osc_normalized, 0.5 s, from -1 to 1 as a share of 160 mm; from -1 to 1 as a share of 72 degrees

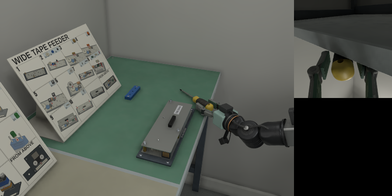R 683 -240 17, 75 -66 -5, 66 75 0, 48. Base. Camera 578 673 561, 30 -81 -50, -94 -35 0

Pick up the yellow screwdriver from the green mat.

[0.000, 0.000, 0.000, 0.003, 0.000, 0.000, 0.78, 0.000, 0.000, 0.000]
